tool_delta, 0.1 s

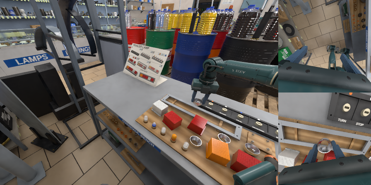R 329 386 472, 0 100 -1, 94 0 -33, 45. L -449 125 169, 1 100 0, 96 -1 27, 110. Base. Head -16 35. Camera 481, 0 57 82, 100 0 0

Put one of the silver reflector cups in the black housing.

R536538499499500496490 L500500500 B500500500
